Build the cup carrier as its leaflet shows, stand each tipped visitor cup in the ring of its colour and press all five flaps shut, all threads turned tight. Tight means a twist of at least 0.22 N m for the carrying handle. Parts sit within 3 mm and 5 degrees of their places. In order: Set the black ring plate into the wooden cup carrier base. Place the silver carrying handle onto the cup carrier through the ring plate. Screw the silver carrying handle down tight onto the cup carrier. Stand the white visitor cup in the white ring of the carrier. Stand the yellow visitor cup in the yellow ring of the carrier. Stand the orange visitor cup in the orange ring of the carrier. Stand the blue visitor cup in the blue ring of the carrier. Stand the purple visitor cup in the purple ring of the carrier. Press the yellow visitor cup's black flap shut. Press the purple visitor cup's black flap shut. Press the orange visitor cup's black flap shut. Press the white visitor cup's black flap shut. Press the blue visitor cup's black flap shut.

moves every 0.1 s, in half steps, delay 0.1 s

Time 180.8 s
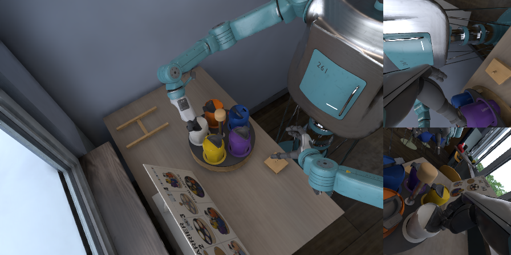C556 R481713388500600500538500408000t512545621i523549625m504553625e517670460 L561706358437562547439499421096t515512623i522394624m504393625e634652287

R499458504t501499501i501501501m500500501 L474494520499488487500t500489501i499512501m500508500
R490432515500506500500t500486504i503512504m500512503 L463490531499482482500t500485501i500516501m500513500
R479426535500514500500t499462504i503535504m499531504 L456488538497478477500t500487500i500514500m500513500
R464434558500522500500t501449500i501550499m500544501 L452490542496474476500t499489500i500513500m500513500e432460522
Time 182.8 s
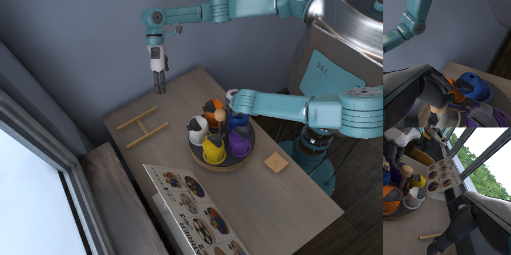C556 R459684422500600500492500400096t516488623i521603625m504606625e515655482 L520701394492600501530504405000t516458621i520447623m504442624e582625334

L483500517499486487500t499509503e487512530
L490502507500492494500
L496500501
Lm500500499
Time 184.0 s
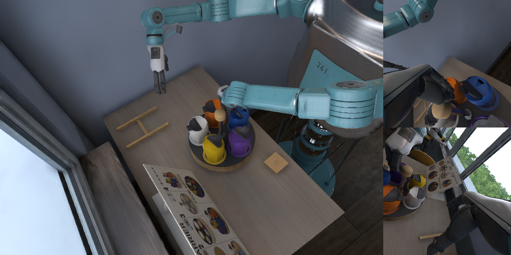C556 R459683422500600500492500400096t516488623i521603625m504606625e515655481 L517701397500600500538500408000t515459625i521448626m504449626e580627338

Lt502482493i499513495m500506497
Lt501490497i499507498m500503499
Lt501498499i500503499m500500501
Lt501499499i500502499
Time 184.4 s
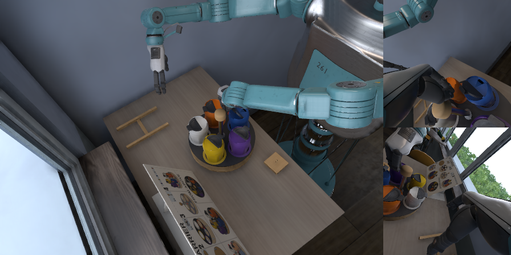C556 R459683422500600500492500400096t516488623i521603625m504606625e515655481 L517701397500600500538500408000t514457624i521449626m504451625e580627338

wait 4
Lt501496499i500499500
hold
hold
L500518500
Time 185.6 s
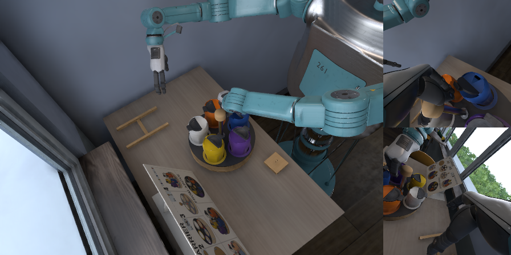C556 R459683422500600500492500400096t516488623i521603625m504606625e515655481 L517710397500600500538500408000t514460624i521452625m504450625e580636337

Le500518494
L506494503i501498500
L513486507i500498500
L520480509e503484489
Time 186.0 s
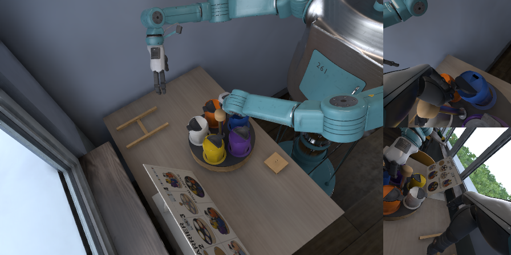C556 R459684422500600500492500400096t516488623i521603625m504606625e515655481 L518710397500600500538500408000t514460624i522452625m504450625e580636336

L524480510e504490484
L528484514e506492483
L534490517e507492482
L539502520499500499500e507502482
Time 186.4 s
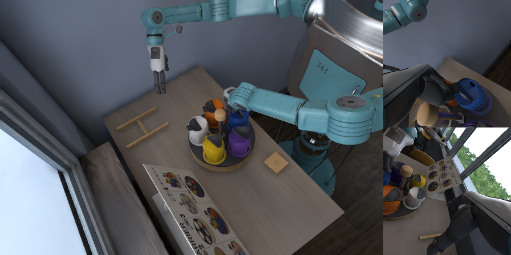C556 R459684422500600500492500400096t516488623i522604625m504606625e515655481 L524706400499600500538500408000t514460624i521452625m504450625e581634332

L545512523e504508487
L547522524e506516486
L542528520e503516492
L530528516e500520497
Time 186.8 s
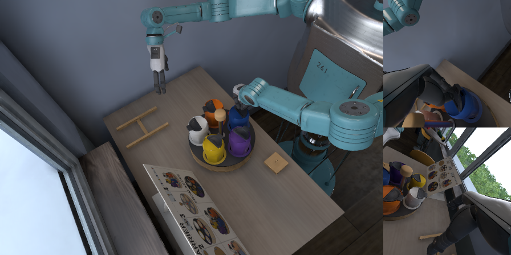C556 R459684422500600500492500400096t516488623i522604625m504606625e515655481 L534710405500600500538500408000t514460624i521452625m504450625e582637330

L511522506e501522496
L501514501i501498500e503524494
hold
L500504500t501488496i500503498m500503498
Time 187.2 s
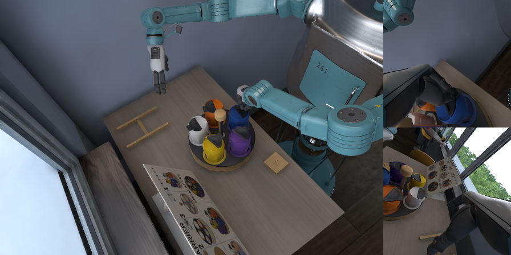C556 R459683422500600500492500400096t516488623i522604625m504606625e515655481 L535713406500600500538500408000t514460624i522452625m504451625e583640329

Lt503476490i498512494m501507496
Lt505466483i497518489m501510494
Li496516490
Li496514491
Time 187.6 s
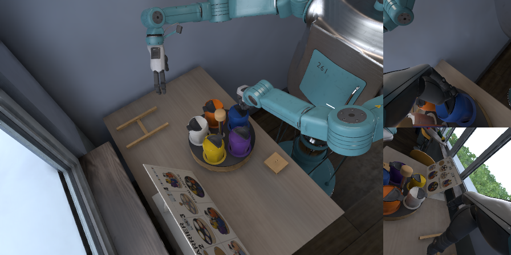C556 R459683422500600500492500400096t516488623i522604625m504606625e515655481 L535713406500600500538500408000t514455622i522454624m507451625e583640329

L500504500i497517490
hold
R500500500 Lt506471485i497519490
hold
Li497519490
Lt506472484i497518490
Lt505478488i498513493m497508496
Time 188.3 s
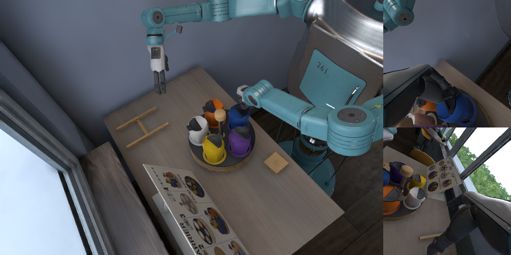C556 R459683422500600500492500400096t516488623i522604625m504606625e515655482 L535713406500600500538500408000t514454623i522453624m507450625e583640329

Lt504486492i499508496m497505498
Lt504494496i501503498m497502499
Lt503503500i502498501m499499501
Lt502504500i501497501
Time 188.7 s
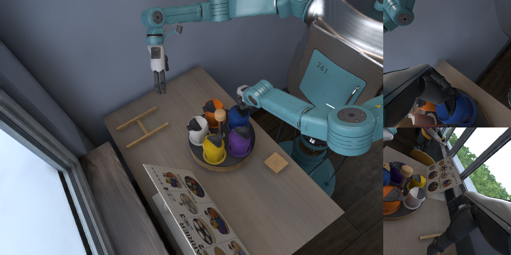C556 R459683422500600500492500400096t516488623i522604625m504606625e515655482 L535713406500600500538500408000t513454621i523452624m503450625e583640329

Li501497502
Lm500498501
hold
hold
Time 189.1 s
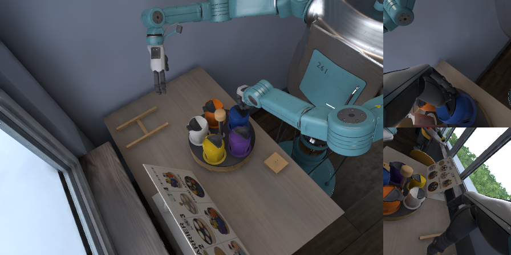C556 R459683422500600500492500400096t516488623i522605625m504606625e515655482 L535713406500600500538500408000t513457621i523452625m503449625e583640329

Lm500499501
hold
L500502500
L500480500e506508489
L501456496t501501500i501497501e510506479
L514436477t500514503i502488502m500487503e519484462
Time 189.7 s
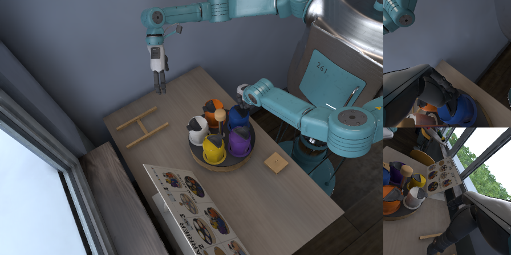C556 R459684422500600500492500400096t516488623i522605625m504606625e515655482 L535709406500600500538500408000t514458621i524449626m503449626e583641327

L530430456t500535504i503465503m500467504e530464445
L546444435t500552500i501449498m500451500e546462427
L557464418t501542498i498459496m501463498e557466421
L564472411i497477495e568474418
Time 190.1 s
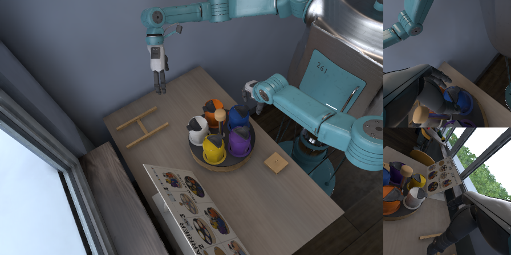C556 R459683422500600500492500400096t516488623i522605625m504606625e515655482 L544697393499600500539500408088t514505624i526401626m503403628e592634313

L566472410i497492497m501490497
L566474410i498498499
L563474410
L563472410i499498499
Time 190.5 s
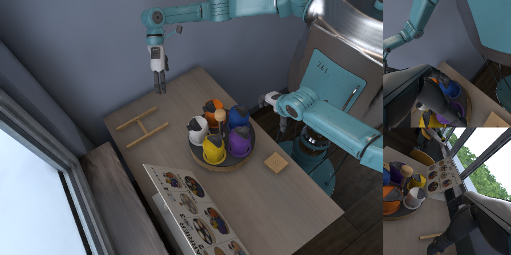C556 R459684422500600500492500400096t516488623i522605625m504606625e515655482 L558691374499600500539500408096t515514623i522397625m504393626e610631297

L563472410t500499500
L563474413i499497499
L559476417
L547480434
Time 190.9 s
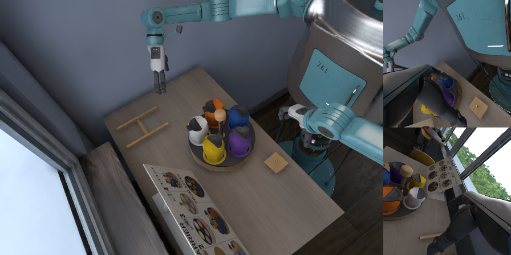C556 R459683422500600500492500400096t516488623i522605625m504606625e515655482 L571685355499600500539500408096t515512623i521396625m504393625e633631287

L533486454
L516492476
hold
hold
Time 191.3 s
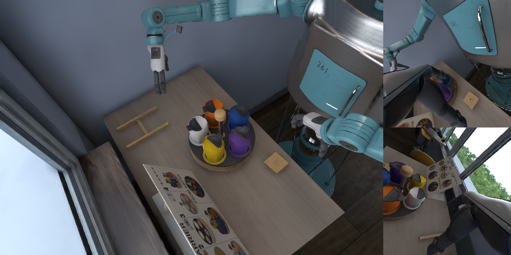C556 R459683422500600500492500400096t516488623i522605625m504606625e515655482 L576683349500600500538500408096t515513623i521395624m504393625e640631285

hold
hold
hold
hold
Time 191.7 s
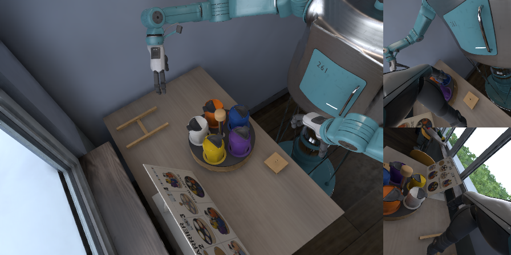C556 R459683422500600500492500400096t516488623i522605625m504606625e515655482 L575683349500600500538500408096t515513623i521395624m504393625e640631285

hold
hold
hold
hold
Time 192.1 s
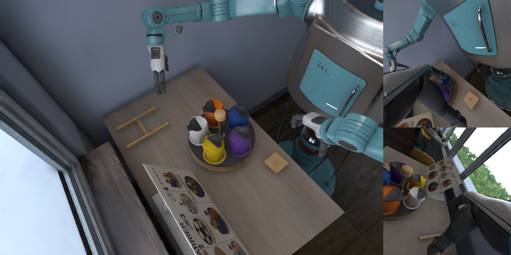C556 R459683422500600500492500400096t516488623i522605625m504606625e515655482 L575683349500600500538500408096t515513623i521395624m504393625e640631285

hold
hold
hold
hold
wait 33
done
